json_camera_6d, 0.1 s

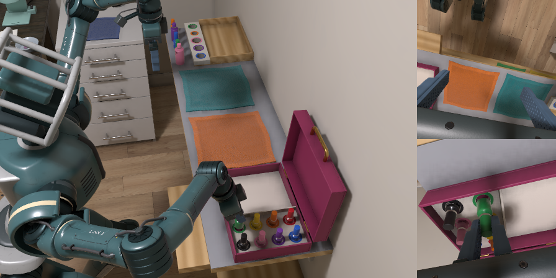R 88 211 1243, 38 61 70, -18 -70 70, 16. L -161 -248 1324, 1 71 70, -17 -69 70, 110. Base. Camera 1910, -1 -71 -70
{"right": {"position": [0.088, 0.211, 1.243], "rotation": [-0.908, 0.388, 0.157, -0.176, -0.695, 0.697], "gripper": 0.016}, "left": {"position": [-0.161, -0.248, 1.324], "rotation": [-0.985, 0.126, -0.119, -0.174, -0.692, 0.701], "gripper": 0.110}, "base": [0.000, 0.000, 0.000]}

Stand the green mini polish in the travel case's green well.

{"right": {"position": [0.089, 0.213, 1.245], "rotation": [-0.908, 0.388, 0.157, -0.176, -0.695, 0.697], "gripper": 0.010}, "left": {"position": [-0.161, -0.248, 1.324], "rotation": [-0.985, 0.126, -0.119, -0.174, -0.692, 0.701], "gripper": 0.110}, "base": [0.000, 0.000, 0.000]}
